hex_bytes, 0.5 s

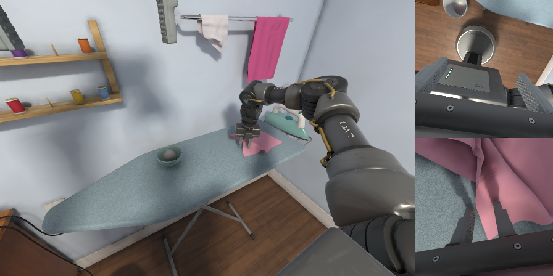R 188 494 624, 0 100 5, 100 1 -8, 30. L -93 2 163, 0 100 0, 88 0 48, 110. Camera 1392, 0 58 81, 100 0 0

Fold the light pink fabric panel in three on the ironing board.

7FD8038637F07FE7F4C72800800800800800800000
